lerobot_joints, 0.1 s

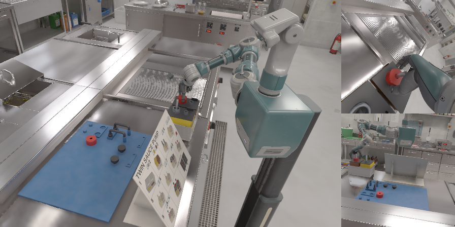R joints 69 117 -91 132 48 -83 115, 235 -525 174, -1 0 -100, -2 -100 0, 61, tips 15 9 124, 24 85 125, 7 85 126, -10 40 66, -21 39 60. Torso joints 838. Base. Camera 475 683 892, -12 -82 -57, -99 9 8
{"j1.pos": 69.0, "j2.pos": 117.2, "j3.pos": -91.0, "j4.pos": 131.8, "j5.pos": 48.3, "j6.pos": -83.4, "j7.pos": 115.5, "grip.pos": 64, "thumb_x.pos": 15.3, "thumb_y.pos": 8.9, "thumb_z.pos": 124.4, "index_x.pos": 23.9, "index_y.pos": 85.0, "index_z.pos": 125.2, "middle_x.pos": 6.8, "middle_y.pos": 84.9, "middle_z.pos": 125.8, "ring_x.pos": -9.9, "ring_y.pos": 40.1, "ring_z.pos": 65.9, "little_x.pos": -21.4, "little_y.pos": 39.4, "little_z.pos": 59.9, "t1.pos": 838.0, "forward.pos": 0.0, "left.pos": 0.0, "turn_left.pos": 0.0}

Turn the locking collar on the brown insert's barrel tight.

{"j1.pos": 67.7, "j2.pos": 121.7, "j3.pos": -91.9, "j4.pos": 133.4, "j5.pos": 44.9, "j6.pos": -73.3, "j7.pos": 106.2, "grip.pos": 64, "thumb_x.pos": 15.7, "thumb_y.pos": 8.4, "thumb_z.pos": 124.5, "index_x.pos": 23.8, "index_y.pos": 85.4, "index_z.pos": 125.3, "middle_x.pos": 6.8, "middle_y.pos": 84.8, "middle_z.pos": 125.9, "ring_x.pos": -10.0, "ring_y.pos": 40.0, "ring_z.pos": 65.8, "little_x.pos": -21.2, "little_y.pos": 39.4, "little_z.pos": 60.0, "t1.pos": 837.9, "forward.pos": -0.1, "left.pos": 0.1, "turn_left.pos": 0.0}
